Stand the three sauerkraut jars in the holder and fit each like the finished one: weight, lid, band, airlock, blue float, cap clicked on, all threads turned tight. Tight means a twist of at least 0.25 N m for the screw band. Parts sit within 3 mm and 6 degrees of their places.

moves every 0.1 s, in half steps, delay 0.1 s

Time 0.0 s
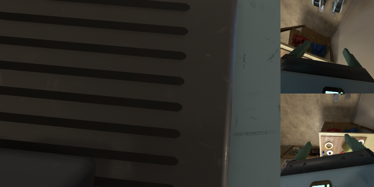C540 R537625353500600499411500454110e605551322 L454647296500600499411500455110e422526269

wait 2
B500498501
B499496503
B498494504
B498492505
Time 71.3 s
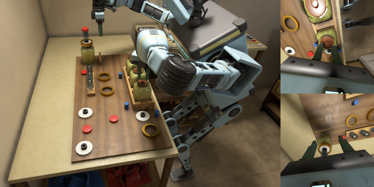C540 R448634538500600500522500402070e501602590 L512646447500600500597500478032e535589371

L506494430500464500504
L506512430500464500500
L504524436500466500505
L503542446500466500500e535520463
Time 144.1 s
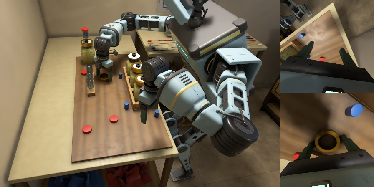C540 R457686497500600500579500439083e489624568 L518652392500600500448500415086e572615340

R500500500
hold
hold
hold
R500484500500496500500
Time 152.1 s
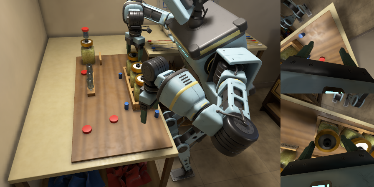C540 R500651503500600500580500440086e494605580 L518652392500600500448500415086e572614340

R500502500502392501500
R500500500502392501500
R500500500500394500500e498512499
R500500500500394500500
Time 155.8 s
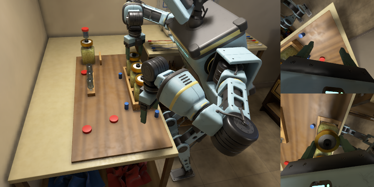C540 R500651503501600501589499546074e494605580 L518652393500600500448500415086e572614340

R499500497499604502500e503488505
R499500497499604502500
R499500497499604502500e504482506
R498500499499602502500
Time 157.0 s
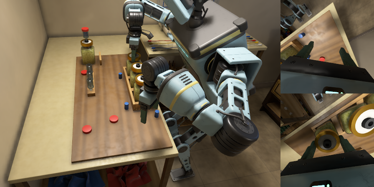C540 R500652503501600500475500403074e496596581 L518652392500600500448500415086e572614340

R498500499500546500500
R498500499500538500500
R498500499500532500500
R498500499500528500500
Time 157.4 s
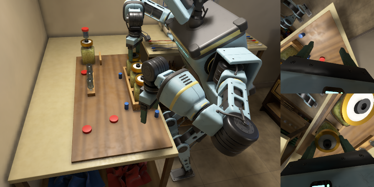C540 R500652503501600500451500413074e496596581 L518652392500600500448500415086e572614340

R500500500500526500500
R500500500500526500500
R500500500500528500500e503490503
R497500501500530500500
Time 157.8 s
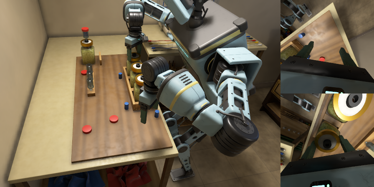C540 R500652503500600500434500425074e497595581 L518652393500600500448500415086e572614340

R498500499500528500500
R500500500500498500500
hold
hold
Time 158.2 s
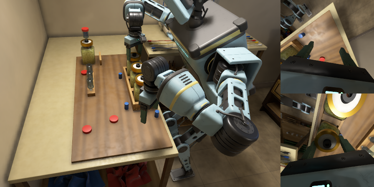C540 R500652503501600500432501427073e497595581 L518652392500600500448500415086e572614340

hold
hold
R501500498500500500513
hold
R500500500
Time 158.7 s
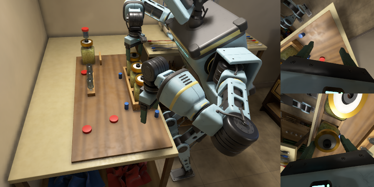C540 R500652503501600500432501427086e497594580 L518652392500600500448500415086e572614340

hold
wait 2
R500478500
R496454499500498500495
R482440492500492500500
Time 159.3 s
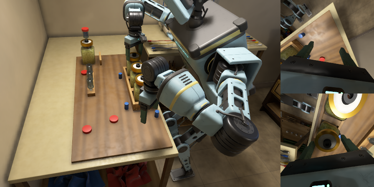C540 R500647503500600500432501426086e497592581 L518652392500600500448500415086e572614340

R461446483500488500489
R433476472500484500500e488492471
R411508465500480500494e478510459
R403524462500480500500e474518451
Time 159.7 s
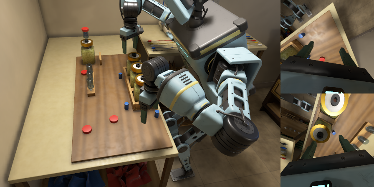C540 R489641498501600500440501420069e495591574 L518652392500600500448500415086e572614340

R403528462499480502493e474520450
R403528462499480502500e477520448
R404528460499482502493
R404528460499482502500
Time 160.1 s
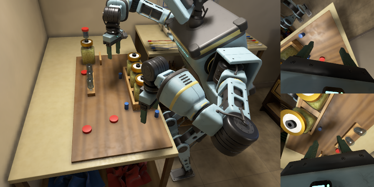C540 R467646490501600500453501412055e489596562 L518652393500600500448500415086e572614340

R404528460499480502495
R407530463499480502500
R416530466499482504500e489518429
R440532476499488504500
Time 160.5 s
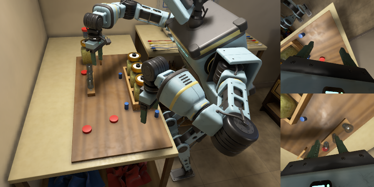C540 R447653481501600500466500406050e486601546 L518652392500600500448500415086e572614340

R463532486
R483528494
R495518496
hold
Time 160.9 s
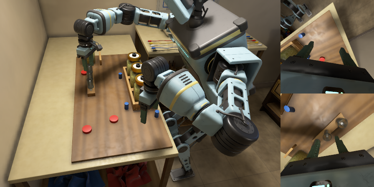C540 R440659478500600500470500405050e486604542 L518652392500600500448500415086e572614340

hold
hold
hold
hold
R499518502
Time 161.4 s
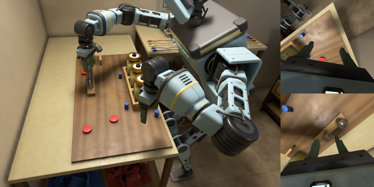C540 R440660478500600499470499405050e485604542 L518652392500600500448500415086e572614340

R501538504
R499554502
R498556499
R500548500
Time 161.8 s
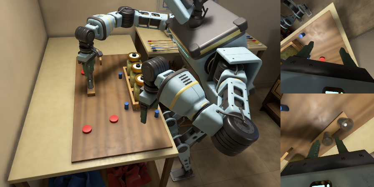C540 R440670479500600500470499405050e485610543 L518652392500600500448500415086e572614340

R500534500
R500516500
hold
hold
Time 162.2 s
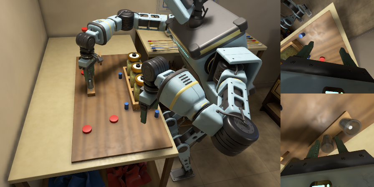C540 R440674479500600499470499405050e485612543 L518652392500600500448500415086e572614340

R500500500500500500469
hold
hold
hold
hold
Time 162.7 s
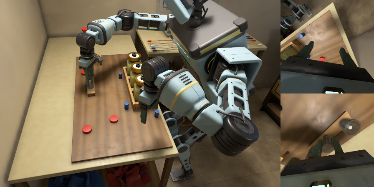C540 R440674479500600499470499405033e485612543 L518652392500600500448500415086e572614340

hold
R500482500e501482498
R502462501
R505440497
R513426494
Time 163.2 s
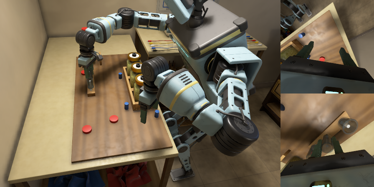C540 R441669479500600500470499405033e485608543 L518652392500600500448500415086e572614340

R539428483
R568440472
R583448466e507462504
R586454463501500498500
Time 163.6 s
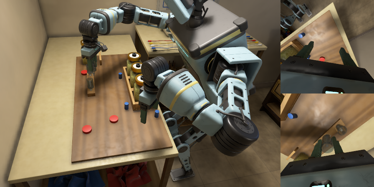C540 R453652473499600500470499405033e486600544 L518652392500600500448500415086e572614340

R588460463
R588462463
R588462461
R588462461e510466476
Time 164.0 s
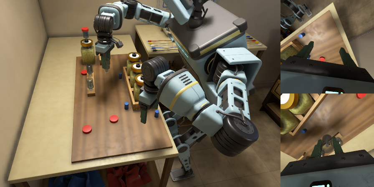C540 R473644465500600500470500405033e488594541 L518652392500600500448500415086e572614340

R588462461e512464475
R588464461e513468466
R588464461
R588462463
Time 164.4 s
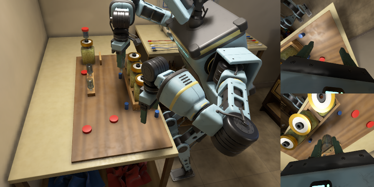C540 R493635457500600500470500405033e491586534 L518652392500600500448500415086e572614340

R583464466
R578468468
R561474474
R542484480
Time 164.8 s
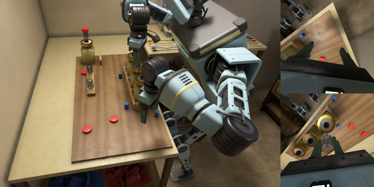C540 R508629451500600500470500405033e495581526 L518652392500600500448500415086e572614340

R522502490
R505518497e501500498
R498520499
R498512499
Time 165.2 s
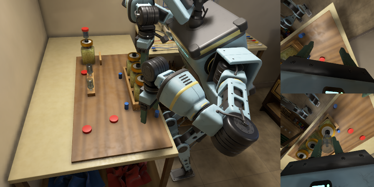C540 R512630449500600500470500405033e495580525 L518652393500600500448500415086e572614340

R500506500
hold
hold
hold
hold
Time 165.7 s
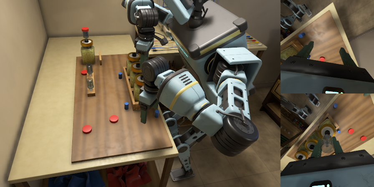C540 R512631449500600500470500405033e495581525 L518652392500600500448500415086e572614340

R500506500
R498512499
R498516499
R500518500
R500514500
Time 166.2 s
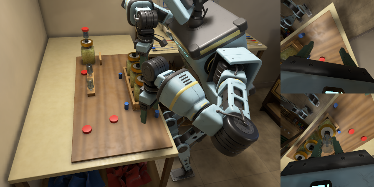C540 R512634449500600500470500405033e494582524 L518652392500600500448500415086e572614340

R498510499
hold
hold
hold
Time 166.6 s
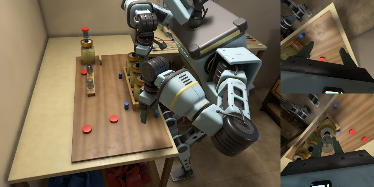C540 R512636449500600500470500405033e494583524 L518652392500600500448500415086e572614340

R500508500
R500516500
R500516500
R499510502502498501511
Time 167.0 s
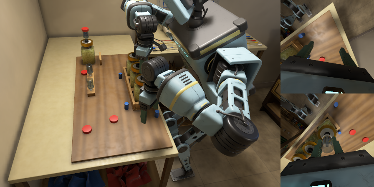C540 R512638449500600500470500405034e493584524 L518652392500600500448500415086e572614340

hold
R500500500500500500500
hold
R500500500
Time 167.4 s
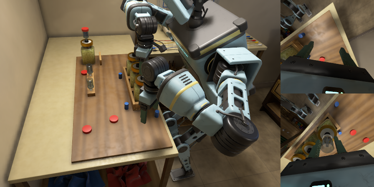C540 R512639449500600500470500405044e493585524 L518652392500600500448500415086e572614340

hold
hold
hold
R500476500
R500448500
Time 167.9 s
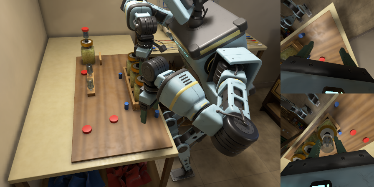C540 R512638449500600500470500405044e494584524 L518652392500600500448500415086e572614340

R498424499
R489420503
R453460510e503486516
R417512517500500500503
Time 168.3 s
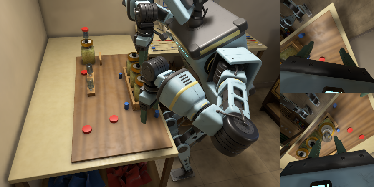C540 R507623450500600500470500405044e496578526 L518652392500600500448500415086e572614340

R399542520
R401550520
R405554520
R406556518e484536516
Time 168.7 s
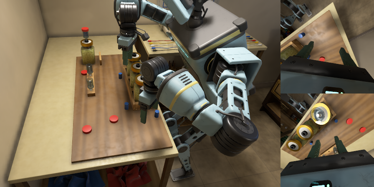C540 R488632453501600500470500405047e491587531 L517652392500600500448500415086e572614340

R406554518e487534508
R406554518499500502503e488534505
R408556518
R408554518
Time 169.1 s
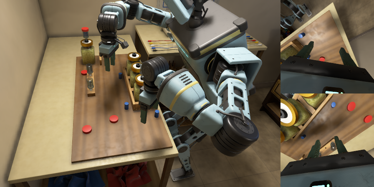C540 R467644457500600500470500404050e488595532 L518652392500600500448500415086e572614340

R410552517
R417548515
R435540512
R453528508
